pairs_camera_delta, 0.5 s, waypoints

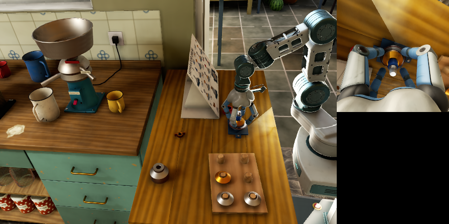R 309 27 1288, 7 77 63, -54 56 -63, 66, tips 0 -43 157, 43 0 157, 0 42 157, -42 0 158. Base. Camera 1769, -7 -77 -63

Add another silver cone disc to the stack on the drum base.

position x=-8 y=-20 z=-85 grip=+5 thumb thumb_x=+0 thumb_y=-2 thumb_z=+0 index index_x=+3 index_y=+0 index_z=+0 middle middle_x=+0 middle_y=+3 middle_z=+0 ring ring_x=-3 ring_y=+0 ring_z=+0 | base forward=+0 left=+0 turn_left=+0.0
